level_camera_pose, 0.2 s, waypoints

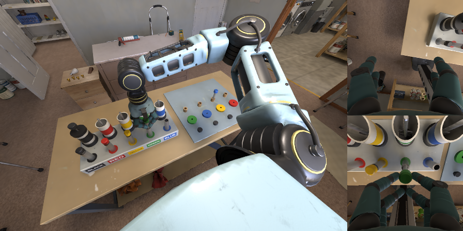R -112 396 273, 0 100 0, 90 0 43, 21, tips 18 -18 131, 19 19 131, -19 8 128, -19 -9 128. L -520 267 32, 0 100 0, 81 0 58, 112, tips 19 66 131, 19 -66 131, -19 -66 131, -19 66 131. Base. Head -35 52. Camera 590, 0 79 62, 100 0 0
R472599318500600500590500543021t500500500i500500500m500500500r500500500 L370567258500600500581500558112t500500500i500500500m500500500r500500500 B500500500 E500500

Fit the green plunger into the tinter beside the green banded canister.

R472607318501600501590498543006t500508497i500487495m500498499r500502500
